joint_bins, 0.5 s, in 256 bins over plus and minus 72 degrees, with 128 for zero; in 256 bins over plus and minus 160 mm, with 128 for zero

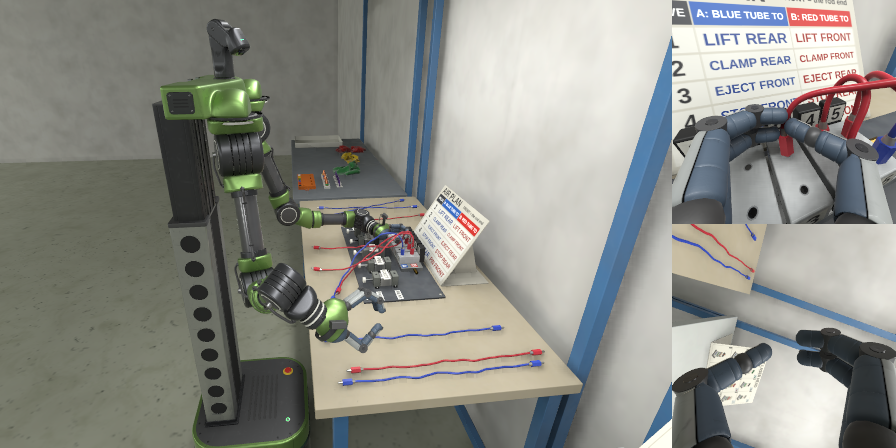R joints 74 13 114 40 -101 -80, 404 -611 282, 97 18 -17, 8 41 91, 23, tips 0 -21 129, 12 20 131, -12 20 130. L joints 10 11 72 84 -70 -7, 701 157 100, 94 -34 -7, -35 -93 -12, 0, tips 0 9 129, 12 -5 130, -12 -11 131. Torso joints 660. Base. Camera 229 -1274 804, 10 91 -40, 99 -11 0

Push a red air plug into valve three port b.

128 128 128 128 128 128 48 128 128 128 128 128 128 128 128 128 128 127 132 127 128 131 0 128 128 128 128 128 128 128 128 128 128 128 128 128
